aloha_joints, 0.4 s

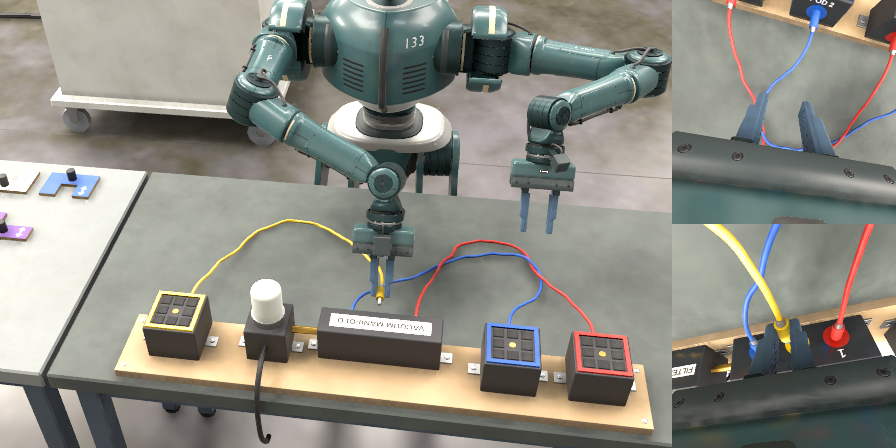R joints 98 3 -110 78 -106 66 82, 564 41 75, 47 1 -88, -1 100 0, 14. L joints 102 76 -94 123 -103 76 48, 458 319 171, 47 0 -88, -1 -100 0, 36. Torso joints 381. Base. Camera 1657 130 1185, -75 -12 -65, -14 99 -2
[1.788, 1.324, -1.640, 2.142, -1.806, 1.329, 0.844, 0.33, 1.716, 0.057, -1.926, 1.369, -1.855, 1.144, 1.425, 0.13, 0.381, 0.000, 0.000, 0.000]

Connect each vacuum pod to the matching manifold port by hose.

[1.788, 1.325, -1.640, 2.143, -1.805, 1.328, 0.844, 0.33, 1.657, -0.019, -1.933, 1.203, -1.851, 1.121, 1.375, 0.00, 0.381, 0.000, 0.000, 0.000]
